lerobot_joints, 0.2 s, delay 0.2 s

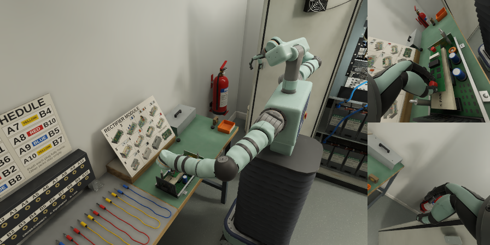R joints 133 133 -99 137 -121 102 -172, 296 -407 371, 0 0 -100, 98 -18 0, 39, tips 13 14 105, 20 64 106, 5 65 105. L joints 20 87 -33 88 141 -64 -54, 410 448 98, 1 0 -100, -50 86 0, 8, tips 13 -27 105, 20 -48 105, 5 -47 106. Torso joints 322. Base. Camera -122 1123 995, 46 -68 -57, -85 -53 -4
{"right_j1.pos": 133.2, "right_j2.pos": 133.5, "right_j3.pos": -99.1, "right_j4.pos": 137.2, "right_j5.pos": -120.5, "right_j6.pos": 102.0, "right_j7.pos": -171.8, "right_grip.pos": 48, "right_thumb_x.pos": 12.9, "right_thumb_y.pos": 13.5, "right_thumb_z.pos": 104.9, "right_index_x.pos": 20.0, "right_index_y.pos": 64.5, "right_index_z.pos": 105.8, "right_middle_x.pos": 5.4, "right_middle_y.pos": 64.8, "right_middle_z.pos": 105.5, "left_j1.pos": 19.5, "left_j2.pos": 86.6, "left_j3.pos": -32.5, "left_j4.pos": 88.3, "left_j5.pos": 141.5, "left_j6.pos": -64.1, "left_j7.pos": -53.6, "left_grip.pos": 10, "left_thumb_x.pos": 12.8, "left_thumb_y.pos": -27.1, "left_thumb_z.pos": 104.8, "left_index_x.pos": 20.4, "left_index_y.pos": -48.1, "left_index_z.pos": 105.1, "left_middle_x.pos": 5.5, "left_middle_y.pos": -47.1, "left_middle_z.pos": 105.7, "t1.pos": 322.2, "forward.pos": 0.0, "left.pos": 0.0, "turn_left.pos": 0.0}

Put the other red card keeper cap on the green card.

{"right_j1.pos": 133.2, "right_j2.pos": 133.5, "right_j3.pos": -99.1, "right_j4.pos": 137.2, "right_j5.pos": -120.5, "right_j6.pos": 102.0, "right_j7.pos": -171.8, "right_grip.pos": 48, "right_thumb_x.pos": 12.8, "right_thumb_y.pos": 13.3, "right_thumb_z.pos": 104.8, "right_index_x.pos": 20.0, "right_index_y.pos": 64.5, "right_index_z.pos": 105.8, "right_middle_x.pos": 5.4, "right_middle_y.pos": 64.2, "right_middle_z.pos": 105.4, "left_j1.pos": 19.4, "left_j2.pos": 86.1, "left_j3.pos": -32.7, "left_j4.pos": 88.1, "left_j5.pos": 141.0, "left_j6.pos": -63.8, "left_j7.pos": -53.9, "left_grip.pos": 0, "left_thumb_x.pos": 12.4, "left_thumb_y.pos": -36.2, "left_thumb_z.pos": 102.1, "left_index_x.pos": 19.5, "left_index_y.pos": -44.1, "left_index_z.pos": 103.7, "left_middle_x.pos": 5.0, "left_middle_y.pos": -42.5, "left_middle_z.pos": 103.5, "t1.pos": 322.1, "forward.pos": 0.0, "left.pos": 0.1, "turn_left.pos": 0.0}
